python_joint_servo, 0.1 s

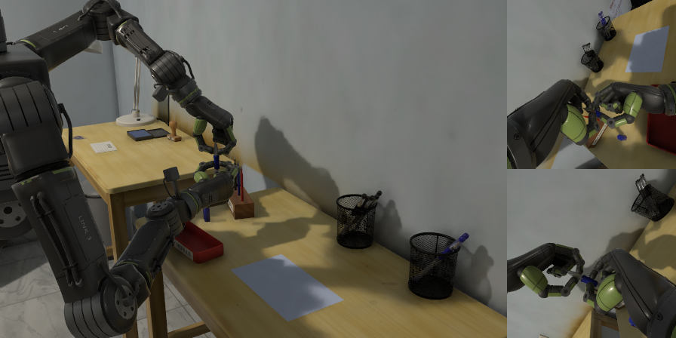R joints 9 24 -49 110 102 28 18, 465 5 161, 46 85 27, 89 -46 -4, 2, tips 17 33 107, 19 55 109, 6 45 63, -10 43 56, -22 42 51. L joints 113 26 -116 113 67 -45 59, 461 -1 181, 6 3 -100, -75 66 -2, 0, tips 18 -34 106, 19 -56 108, 6 -44 64, -9 -41 57, -21 -40 52. Torso joints 364. Base. Camera -32 -1092 564, 45 83 -33, 88 -48 -2
right.servo_j([0.156, 0.421, -0.851, 1.923, 1.779, 0.494, 0.306])
right.gripper.move(0.002)
right.move_thumb(0.017, 0.033, 0.107)
right.move_index(0.019, 0.055, 0.109)
right.move_middle(0.006, 0.045, 0.063)
right.move_ring(-0.010, 0.043, 0.056)
right.move_little(-0.022, 0.042, 0.051)
left.servo_j([1.972, 0.448, -2.021, 1.976, 1.163, -0.784, 1.026])
left.gripper.move(0.000)
left.move_thumb(0.018, -0.034, 0.106)
left.move_index(0.019, -0.056, 0.108)
left.move_middle(0.006, -0.044, 0.064)
left.move_ring(-0.009, -0.041, 0.057)
left.move_little(-0.021, -0.040, 0.052)
torso.move(0.364)
base.move(0.000, 0.000, 0.000)

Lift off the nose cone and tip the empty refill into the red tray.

right.servo_j([0.100, 0.311, -0.849, 1.933, 1.803, 0.667, 0.129])
right.gripper.move(0.000)
right.move_thumb(0.018, 0.041, 0.104)
right.move_index(0.020, 0.046, 0.102)
right.move_little(-0.021, 0.042, 0.051)
left.servo_j([1.959, 0.350, -1.982, 2.015, 1.028, -1.103, 1.513])
left.move_thumb(0.018, -0.040, 0.103)
left.move_index(0.020, -0.048, 0.104)
left.move_middle(0.006, -0.045, 0.062)
left.move_ring(-0.010, -0.042, 0.056)
left.move_little(-0.021, -0.041, 0.052)
